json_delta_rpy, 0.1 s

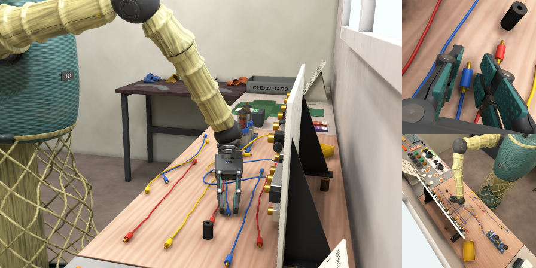R 797 -110 31, 23 -67 -71, -95 -32 0, 26. Camera 1089 -1113 527, -34 90 -27, 94 35 0

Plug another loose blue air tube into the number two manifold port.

{"arm": {"position": {"x": 0.4, "y": 0.0, "z": -0.5}, "grip": 0.14}}
